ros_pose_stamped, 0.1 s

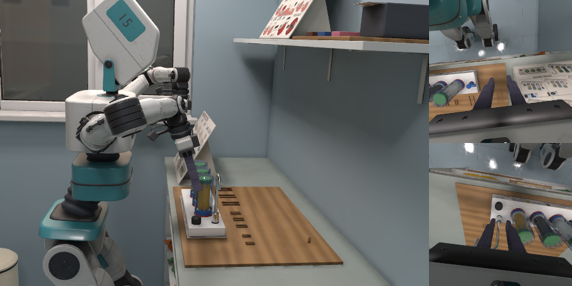R 354 -231 175, 31 2 -95, -4 100 1, 30. L 309 241 219, 0 0 -100, -8 100 0, 35. Base. Camera 252 -1618 619, 11 97 -22, 99 -10 5
right_pose: {position: {x: 0.3544, y: -0.2307, z: 0.1747}, orientation: {x: -0.019, y: 0.987, z: 0.008, w: 0.159}}
right_gripper: {position: 0.0296}
left_pose: {position: {x: 0.3090, y: 0.2408, z: 0.2193}, orientation: {x: -0.038, y: 0.999, z: -0.001, w: 0.001}}
left_gripper: {position: 0.0345}
base: {forward: 0.0000, left: 0.0000, turn_left: 0.000}

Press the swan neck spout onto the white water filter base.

right_pose: {position: {x: 0.3532, y: -0.2308, z: 0.1756}, orientation: {x: -0.019, y: 0.987, z: 0.007, w: 0.157}}
left_pose: {position: {x: 0.3091, y: 0.2409, z: 0.2192}, orientation: {x: -0.038, y: 0.999, z: -0.001, w: 0.001}}
